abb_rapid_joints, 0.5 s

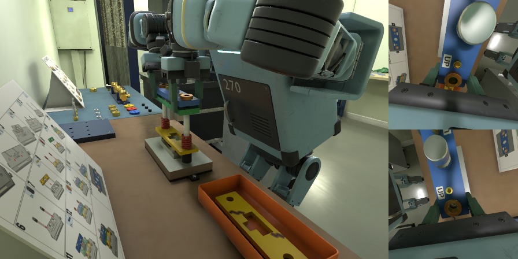R joints 121 42 -84 131 -77 75 0, 346 -78 1073, 0 33 -94, 100 -1 0, 56. L joints 119 29 -81 124 103 -98 6, 348 84 1070, 0 2 -100, -100 1 0, 56. Torso joints 453. Base. Camera 598 614 1226, -43 -83 -35, -89 45 1
T_ROB_R: MoveAbsJ [120.6,41.9,-84.2,130.5,-76.7,75.3,0.4], vmax, fine, tool0;
T_ROB_R: g_MoveTo 56.0;
T_ROB_L: MoveAbsJ [118.6,28.8,-81.0,123.8,102.9,-97.6,5.5], vmax, fine, tool0;
T_ROB_L: g_MoveTo 56.0;
Set_torso [453.4];
Set_base [0.0,0.0,0.0];

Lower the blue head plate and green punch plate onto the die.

T_ROB_R: MoveAbsJ [120.3,42.1,-84.4,130.8,-77.0,74.7,0.4], vmax, fine, tool0;
T_ROB_R: g_MoveTo 45.9;
T_ROB_L: MoveAbsJ [118.4,28.6,-81.1,123.9,102.6,-97.3,5.9], vmax, fine, tool0;
T_ROB_L: g_MoveTo 46.0;
